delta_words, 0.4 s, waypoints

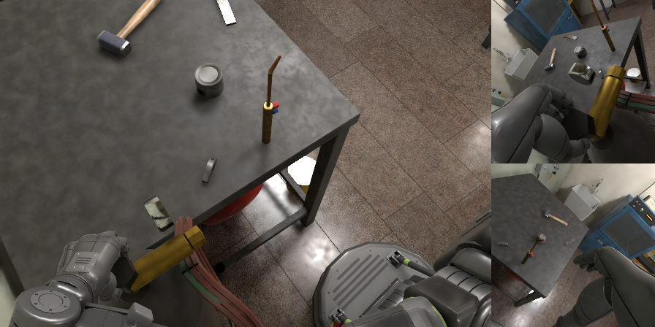R 295 480 466, 0 100 0, -67 0 75, 96, tips 15 -12 123, 21 106 124, 4 106 125, -13 107 122, -28 104 102. L -213 724 159, 0 100 0, -5 0 -100, 42, tips 18 -18 124, 20 -76 125, 5 -74 125, -12 -69 122, -28 -71 109. Camera 2019, -1 90 44, 100 1 0

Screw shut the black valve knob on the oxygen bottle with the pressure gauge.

R away 1 tipaway 0 L down 1 away 1 cw 8 close 16t493470492i500519496m500509497r500500500l500500500
